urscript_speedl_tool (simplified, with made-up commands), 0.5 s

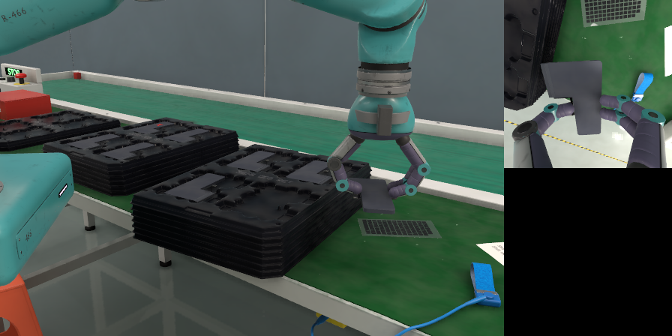R 150 223 586, 1 100 0, 99 -1 -14, 30, tips 0 -24 109, 10 21 109, -10 21 109. Camera 325, 0 31 95, 100 0 0

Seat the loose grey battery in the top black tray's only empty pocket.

speedl(in_tool([0.029, -0.064, -0.002, 0.03, 0.04, -1.31]), a=5)
rq_move(218)
set_thumb([0.000, 0.000, 0.000])
set_index([0.000, 0.000, 0.000])
set_middle([0.000, 0.000, 0.000])
